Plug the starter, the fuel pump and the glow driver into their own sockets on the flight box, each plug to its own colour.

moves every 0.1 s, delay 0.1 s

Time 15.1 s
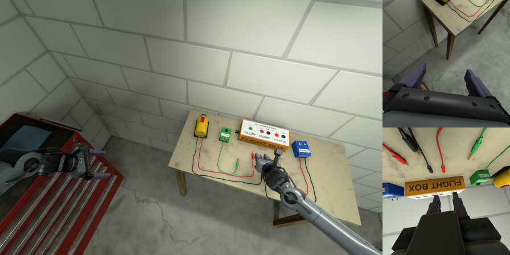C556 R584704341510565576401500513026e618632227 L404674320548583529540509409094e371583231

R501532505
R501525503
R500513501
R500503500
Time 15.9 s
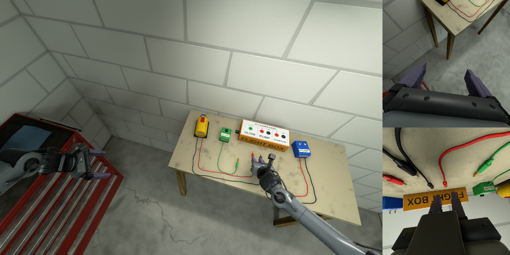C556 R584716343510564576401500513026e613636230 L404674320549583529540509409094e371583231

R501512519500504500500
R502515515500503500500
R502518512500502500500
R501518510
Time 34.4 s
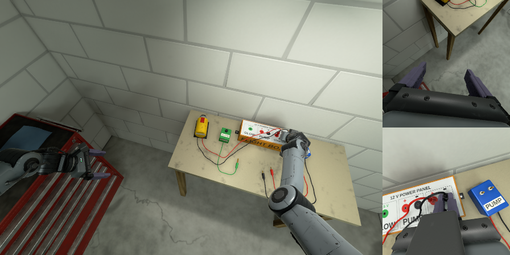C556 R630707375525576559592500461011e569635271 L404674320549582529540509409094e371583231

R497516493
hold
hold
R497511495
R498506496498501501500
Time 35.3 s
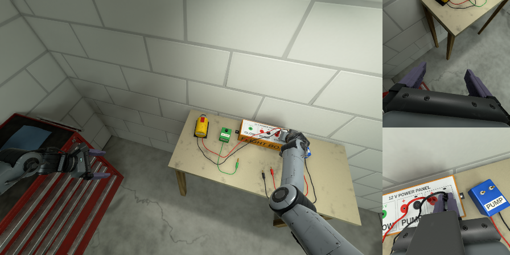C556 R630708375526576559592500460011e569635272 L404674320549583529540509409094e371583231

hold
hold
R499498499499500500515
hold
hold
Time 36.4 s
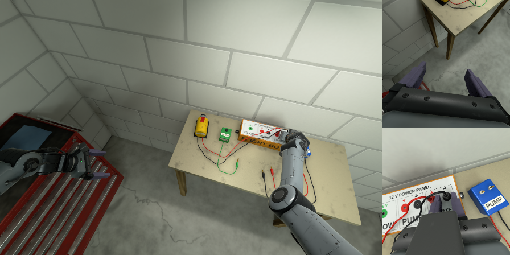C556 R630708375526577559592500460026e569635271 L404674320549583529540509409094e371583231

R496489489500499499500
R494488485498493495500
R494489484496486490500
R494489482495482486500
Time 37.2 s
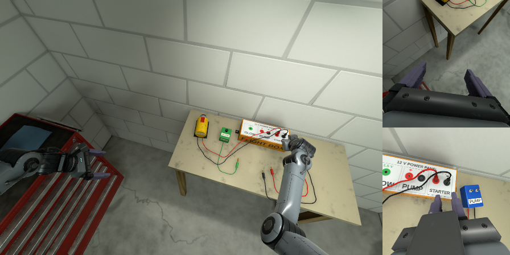C556 R624698360524576561593465506026e563648250 L404674320549583529540509409094e371583231

R490495474494470478500e508513460
R491496473494469477500e510510459
R490497473495468476500
R490499473496467475500
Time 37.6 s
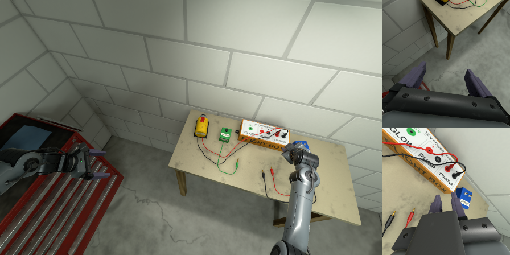C556 R620696349522574564568441545026e566652236 L404674320549583529540509409094e371583231

R489501473496467474500
R490502474496467474500e527498459
R490504475496466474500e529494461
R490506476497467473500e531490463
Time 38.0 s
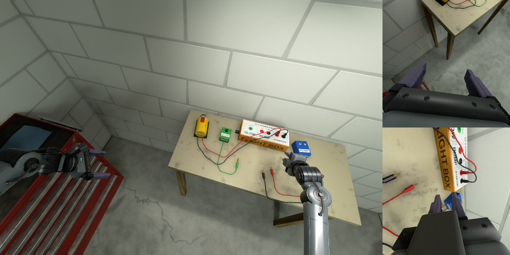C556 R615697337517571569510429570026e576653216 L404674320549583529540509409094e371583231

R491507476498468473500e532487465
R491508478498469474500e531485470
R492510481499470474500
R492512484500472475500
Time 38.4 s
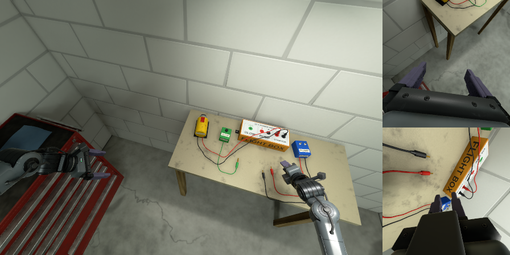C556 R610701326509567573442444559026e594645198 L404674320549582529540509409094e371583231

R494513485500474476500
R495514488500476476500
R496515490500478478500
R496515493500480480500e513492500
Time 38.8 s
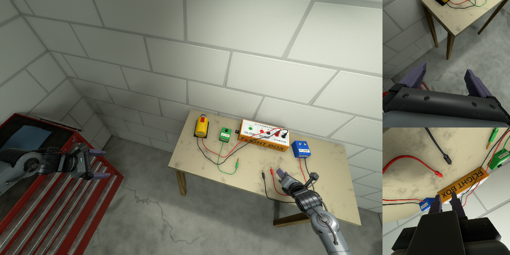C556 R607707320505565576409472530026e604639194 L404674320549583529540509409094e371583231

R497516495500482481500
R497517498500485483500
R499516500499487486500
R500510501499492492500
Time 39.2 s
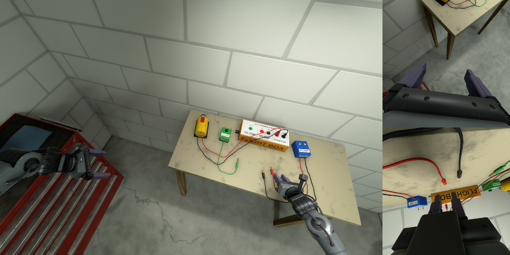C556 R606715319503564576400498507026e608637197 L404674320549583529540509409094e371583231

R500503501500498497500
hold
hold
R501504509
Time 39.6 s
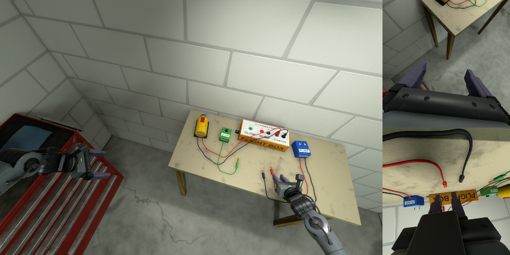C556 R606715319504564577400500505026e608637197 L404674320549583529540509409094e371583231

R501509517500501500500
R501512520500502500500
R501515516500503500500
R501518512
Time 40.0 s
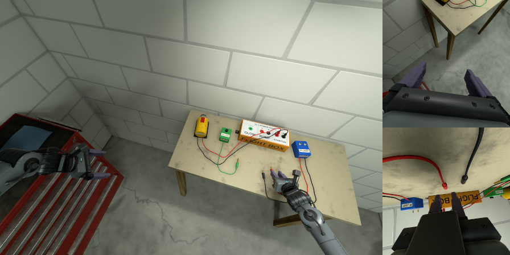C556 R607720326505564577400500507026e607640204 L404674320549583529540509409094e371583231

R500519510
R501514506
R500508502
hold
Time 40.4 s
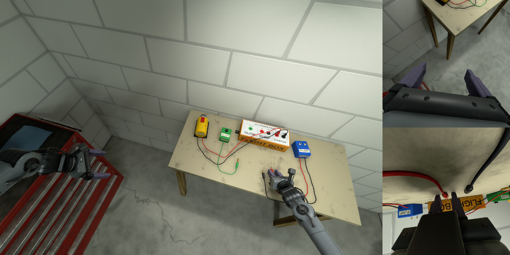C556 R607727330506564577400500508026e604643211 L404674320548583529540509409094e371583231

hold
R500501500500500500474
hold
hold
hold
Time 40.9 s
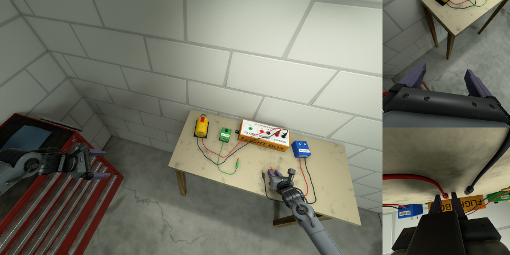C556 R607727330506564577400500508025e603643211 L404674320549583529540509409094e371583231

hold
hold
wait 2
R501491501500503503500e498501495
R501481503500507508500e498501492
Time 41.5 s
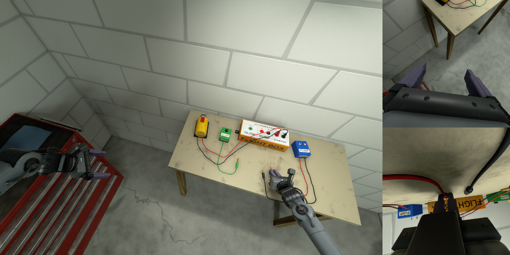C556 R607727330506564577400500508011e603643211 L404674320549583529540509409094e371583231

R500476506500511513500e496502493
R499475510501515517500e491504496
R498474514501518521500e486507501
R498473518501520523500
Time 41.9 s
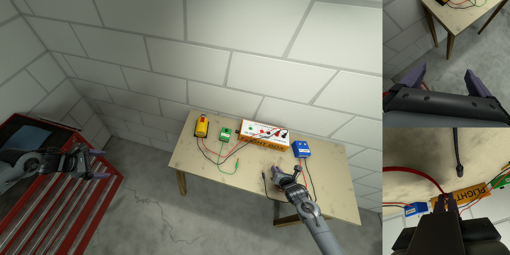C556 R607717332507565576405482524011e601644208 L404674320549583529540509409094e371583231

R499474521500523525500
R499475524500525527500
R498475527501527528500e468513525
R497476529501529529500e463512531
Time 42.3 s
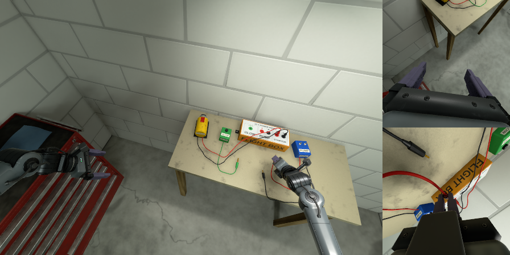C556 R606705341507567574432449553011e592649213 L404674320549583529540509409094e371583231

R496479531500531530500e462508538
R498481533500532531500e462504542
R497483533501533531500e463499544
R496485533501534531500
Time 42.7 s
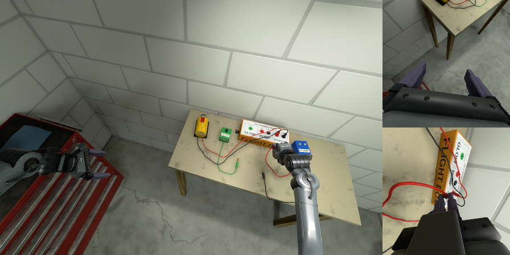C556 R605696355510570571491429570011e576652230 L404674320548583529540509409094e371583231

R496488532501534530500
R497491531502534529500
R497494529502533527500
R497497526502532526500
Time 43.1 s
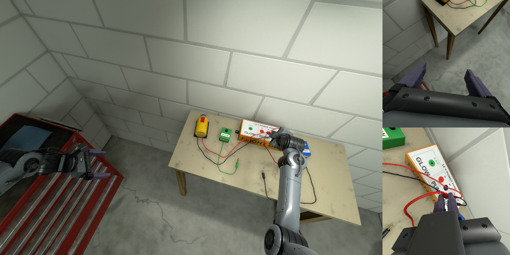C556 R604691369512573567558440555011e562648249 L404674320548583529540509409094e371583231

R497501523502530525500
R497505520502529523500e484480532
R497508516503527521500
R497510513503524519500
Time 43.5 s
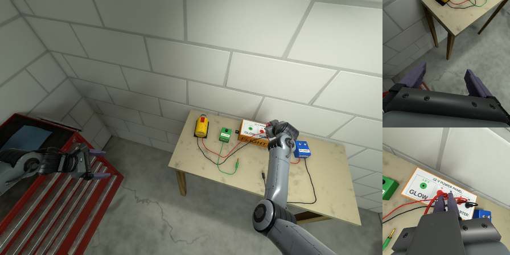C556 R602691380514576564594470516011e555640265 L404674320549583529540509409094e371583231

R498513509502522517500
R498515506502518514500
R498518503502512509500
R499518500501506505500
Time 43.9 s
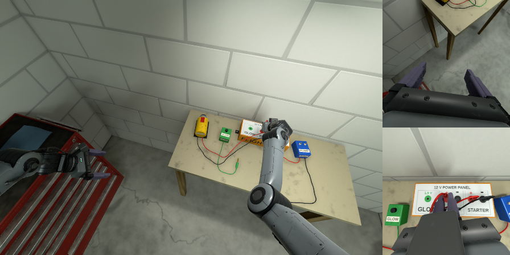C556 R601696385514577562598496483011e552633273 L404674320549583529540509409094e371583231

R500511499
hold
hold
hold
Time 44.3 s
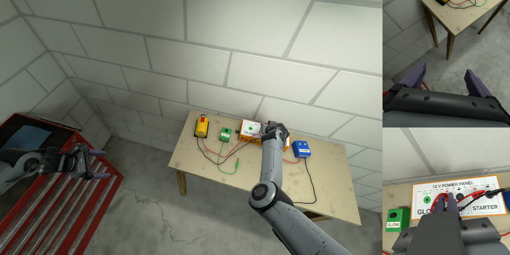C556 R601701385514577562597500477011e553633274 L404674320549583529540509409094e371583231

R500503499
R499507499
R500508499
R501507500
R500507499
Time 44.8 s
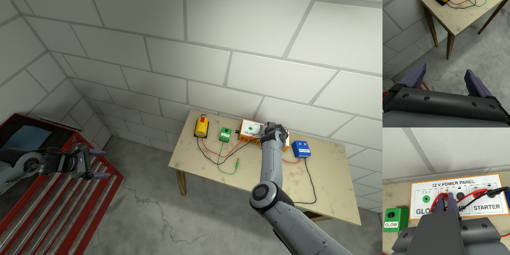C556 R601704384514577562597500477011e554633274 L404674320549583529540509409094e371583231

R499506498
R500505498499500500500
hold
hold
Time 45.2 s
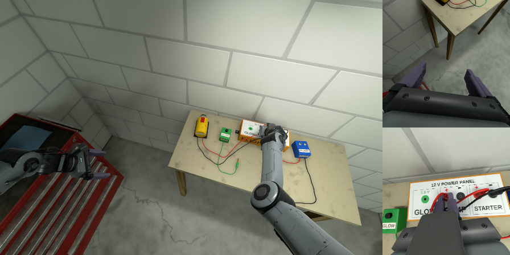C556 R601705384514577563597500478011e555633274 L404674320549583529540509409094e371583231

R499506498
R499510497
R499511496498500500500
R499511495
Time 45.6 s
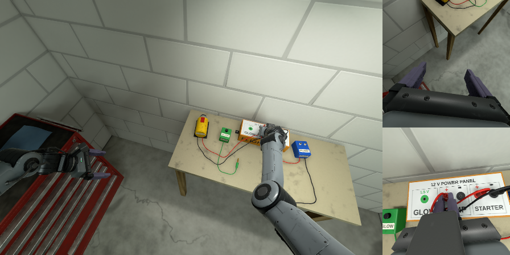C556 R601707384514577563597500478011e556633274 L404674320549582529540509409094e371583231

R499514495497500501500
R499515494
R499514494
R498514493
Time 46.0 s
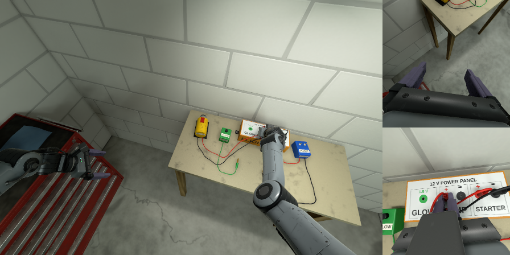C556 R601708384514577562598500478011e557633274 L404674320549582529540509409094e371583231

R498515493
R498514493
R499510495497501501500
R499505497498501501500
R499501498499500501500
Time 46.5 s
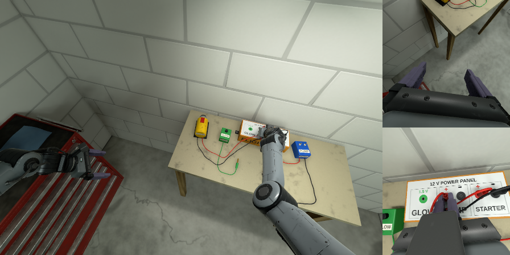C556 R601708384515577563597500478011e556633274 L404674320549582529540509409094e371583231

R500497499500500500500
hold
hold
R500497500
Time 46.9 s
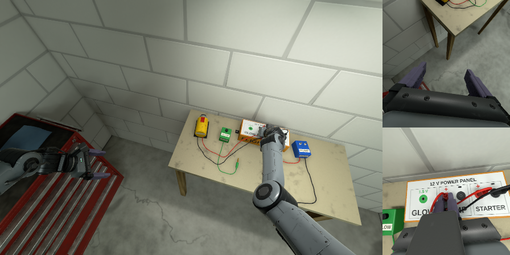C556 R601708385515576563597500477011e556633274 L404674320549583529540509409094e371583231

hold
R500497500500500500515
hold
hold
hold
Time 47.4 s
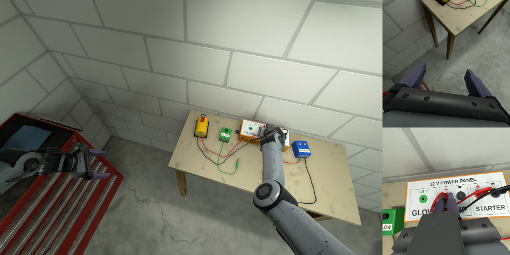C556 R601708385515577563597500477018e557633274 L404674320549583529540509409094e371583231

hold
hold
hold
hold
R499494494
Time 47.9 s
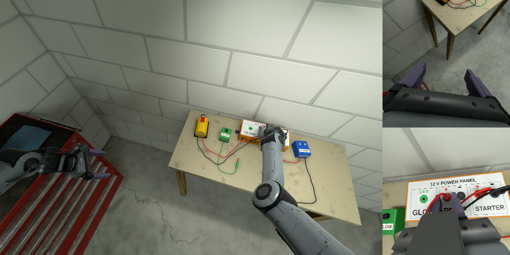C556 R601707385515577563597500477026e556633274 L404674320549583529540509409094e371583231

R497488486499498499500e481508487
R496487481498491493500
R497487480498485487500
R497489477497480484500
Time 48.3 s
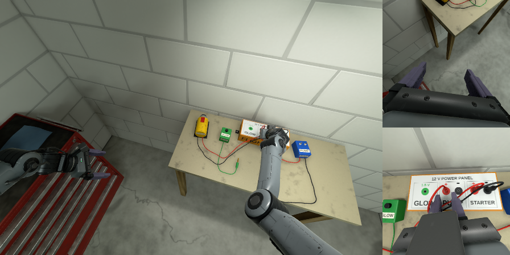C556 R600702378515577563599492487026e550636269 L404674320549583529540509409094e371583231

R496490474496478482500
R496491471497476480500
R496492468497474479500
R497494466497472477500e506517455
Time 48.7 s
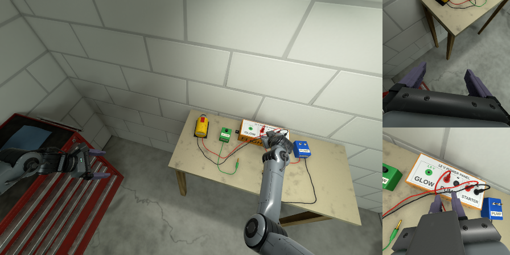C556 R598698366515576564591464522026e549645253 L404674320549583529540509409094e371583231

R496496465497470475500e510515453
R496498464498469474500e515513451
R497499463498469473500e520510449
R497501463498469472500e525506449
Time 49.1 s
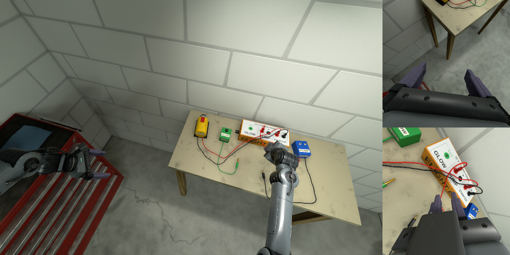C556 R596696350514573567552437558026e554652232 L404674320549583529540509409094e371583231

R497502464498468471500e530502449
R497505464498469471500e533498451
R497506466498470471500e535493455
R497508468498470471500e536489459
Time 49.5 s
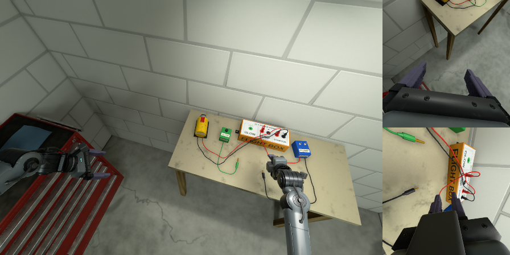C556 R594698332513569571480432570026e570652204 L404674320549583529540508409094e371583231

R498510471498471472500
R498512474498473473500
R498513477499475473500
R498515481499476474500e525487484
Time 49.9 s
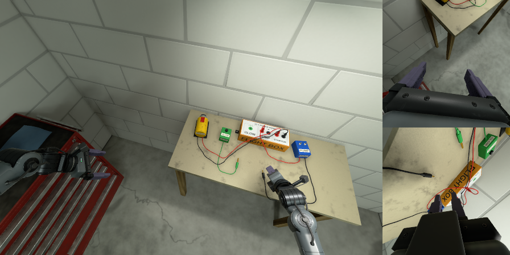C556 R593703320511566574428454552026e586646191 L404674320549583529540509409094e371583231

R499516484498478476500e522489490
R499516489498480478500e520491496
R500518492499482480500e517493501
R500518496499484482500e514496505
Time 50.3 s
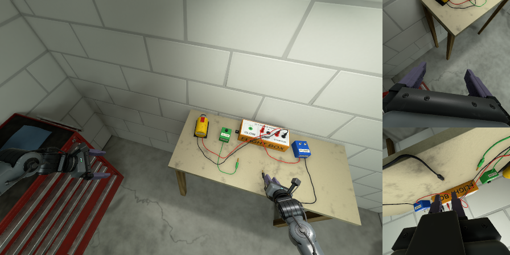C556 R593709315511565575406481529026e593643188 L404674320549583529540509409094e371583231

R500518498498486484500
R500511500499492491500
hold
R500500500500500500500
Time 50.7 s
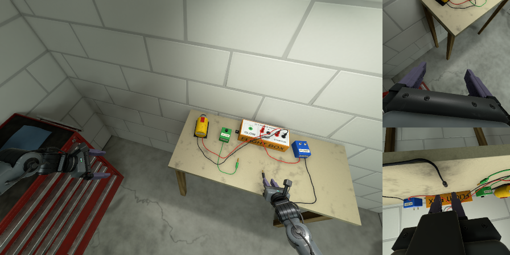C556 R593715314510564576401500513026e598641191 L404674320549583529540509409094e371583231

hold
R500500502
R501504509500499500500
R502509517500498500500
R503512519500497500500
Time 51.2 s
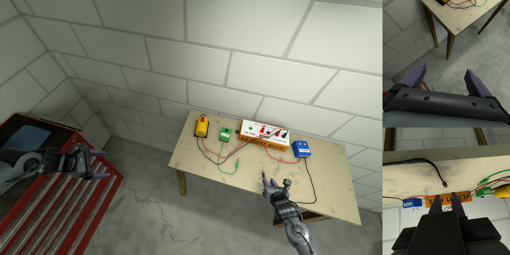C556 R593716315510564576401500513026e598642193 L404674320549583529540509409094e371583231

R503515516500496500500
R502518513500497500500
R501518511
R500514506
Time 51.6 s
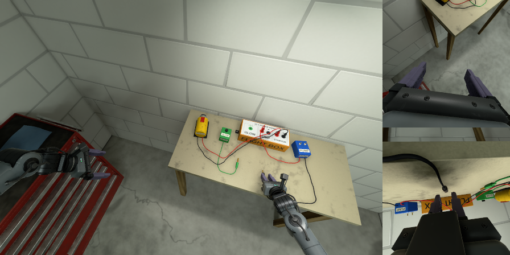C556 R594723323506564577400500508026e598644202 L404674320549583529540509409094e371583231

R501508501
R500504499
hold
hold
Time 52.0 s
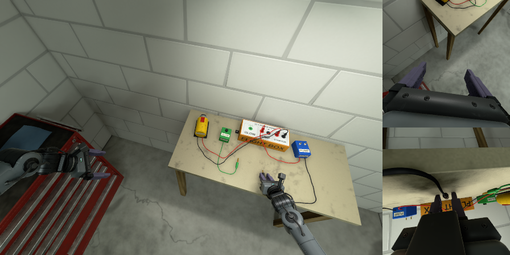C556 R594727325506564577400500508026e597645205 L404674320549583529540509409094e371583231

R500501500499499500474
hold
hold
hold
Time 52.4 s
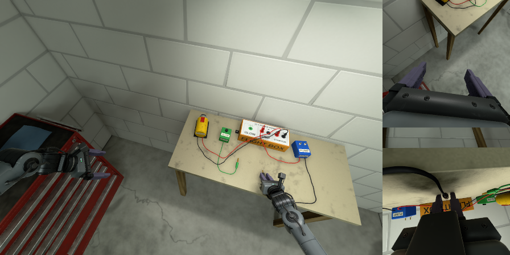C556 R594727325505564576400500507014e598645205 L404674320549583529540509409094e371583231

hold
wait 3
R500492501500503503500e496501495
R501483502500506507500e495500492
R502478505501510511500
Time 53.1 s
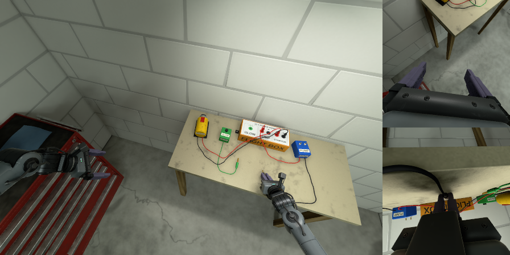C556 R594725325505564576400498509011e597645204 L404674320549583529540509409094e371583231

R502476509501514515500
R503476513501517519500
R504476516501519521500
R505476519501521522500
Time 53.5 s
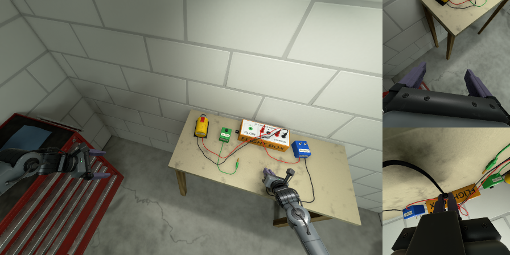C556 R595715328506565576407476528011e594646202 L404674320549583529540509409094e371583231

R505476521500522524500e477511515
R507476525500524526500e473512521
R508477527501527527500e471510528
R508479529501529527500e469508533
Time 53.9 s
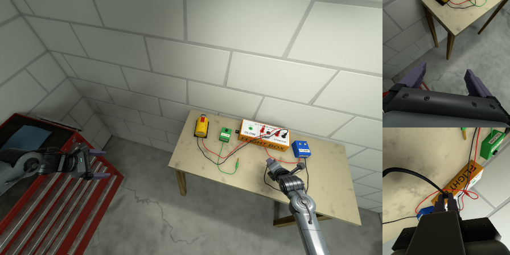C556 R599703339508567574443443558011e581652212 L404674320549583529540509409094e371583231

R508481530501530528500e468506539
R508482532501531529500e468503543
R509484532501531529500e469498545
R509486532502532528500e472494546
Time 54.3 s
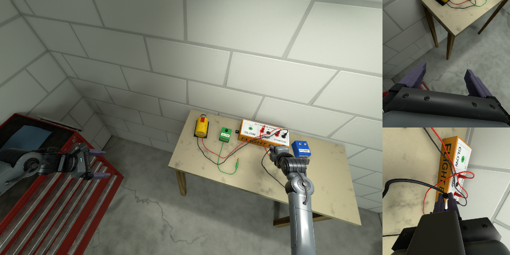C556 R602695353512570570503429570011e567653231 L404674320549583529540509409094e371583231

R508489531502533527500
R508492530502532527500
R508494529503532526500
R508497526503531524500
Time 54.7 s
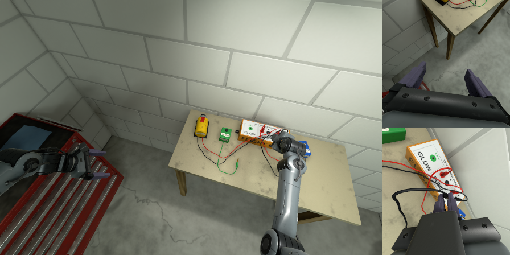C556 R606691367514573566563442551011e558648251 L404674320548583529540509409094e371583231

R507499523503530523500
R506502520504528522500
R505506518504526521500e491480531
R503509515503524519500
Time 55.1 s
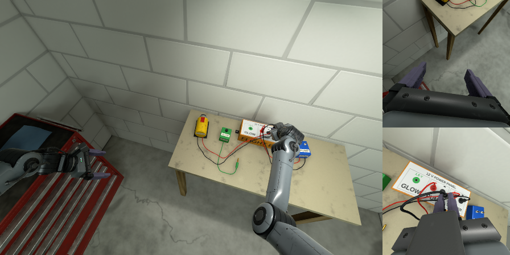C556 R609691377517575564594469511011e554639266 L404674320549583529540509409094e371583231

R502510512503522517500
R503513507503520515500
R502515505503517513500
R501516502502510508500
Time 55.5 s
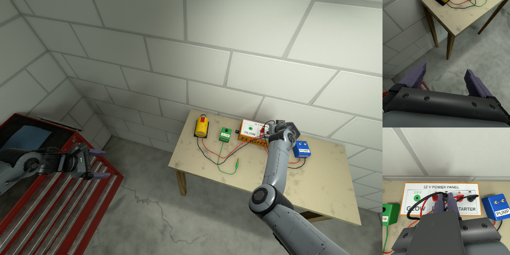C556 R610695381518577562598492482011e554634273 L404674320549583529540509409094e371583231

R500516500501504503500
R500510499
hold
R500500500
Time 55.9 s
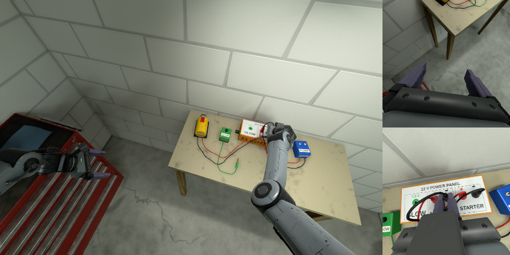C556 R610702382518577562596500472011e555632275 L404674320549583529540509409094e371583231

hold
R500501500
R500504499
R500507499
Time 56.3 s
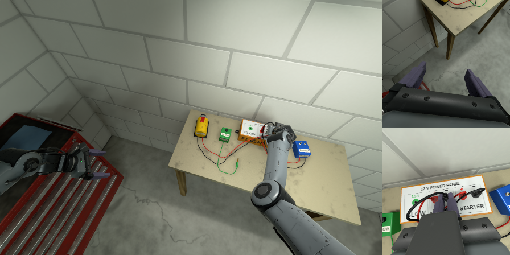C556 R610702382518577562596500472011e555633274 L404674320549583529540509409094e371583231

R499509499
R499508499
R500507499
R500507498
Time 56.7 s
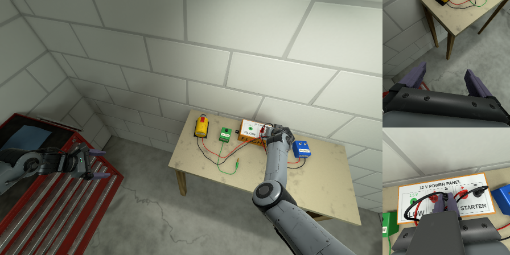C556 R610705382518576562596500472011e556633274 L404674320549583529540509409094e371583231

R500505498
hold
hold
R499507497
R499511497498500501500
